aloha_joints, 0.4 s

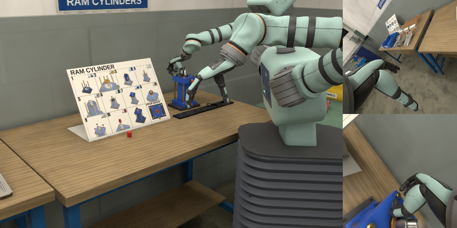R joints 121 108 -120 113 -133 68 -128, 479 -485 156, 0 0 -100, 83 -55 0, 16, tips 14 19 91, 14 57 92, 6 37 62. L joints 74 147 -50 131 129 -69 57, 328 435 309, 0 0 -100, -94 -35 0, 81, tips 13 10 103, 18 -89 104, 3 -90 105. Torso joints 203. Base. Camera 346 1295 576, 8 -94 -33, -100 -9 1
[1.284, 2.563, -0.869, 2.295, 2.248, -1.210, 1.000, 1.00, 0.013, 0.010, 0.103, 0.018, -0.089, 0.104, 0.003, -0.090, 0.105, 2.107, 1.888, -2.092, 1.976, -2.321, 1.191, -2.233, 0.20, 0.014, 0.019, 0.091, 0.014, 0.057, 0.092, 0.006, 0.037, 0.062, 0.203, 0.000, 0.000, 0.000]

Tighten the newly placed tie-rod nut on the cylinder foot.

[1.285, 2.564, -0.867, 2.296, 2.249, -1.211, 1.001, 1.00, 0.013, 0.010, 0.103, 0.018, -0.089, 0.104, 0.003, -0.090, 0.105, 2.102, 1.895, -2.092, 1.970, -2.303, 1.171, -2.246, 0.16, 0.013, 0.022, 0.090, 0.014, 0.057, 0.092, 0.006, 0.036, 0.062, 0.203, 0.000, 0.000, 0.000]
